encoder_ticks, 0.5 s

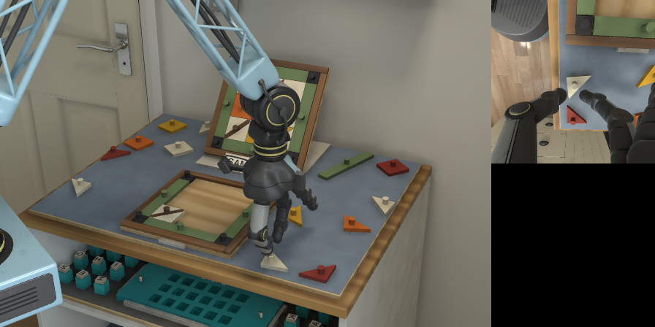R joints 21 25 8 123 -6 32 -37, 577 -135 75, 1 0 -100, 88 48 1, 21, tips 0 -23 176, 30 124 157, 0 21 178, -30 124 157. Torso joints 483. Base. Camera -130 -1101 864, 49 73 -47, 82 -57 -2
2287,2332,2134,3446,1978,2411,1622,21,0,-23,176,30,124,157,0,21,178,-30,124,157,483,0,0,2048

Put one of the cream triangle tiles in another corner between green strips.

2273,2370,2125,3449,1968,2370,1638,10,0,-19,176,30,124,157,0,14,178,-30,124,157,483,0,0,2048
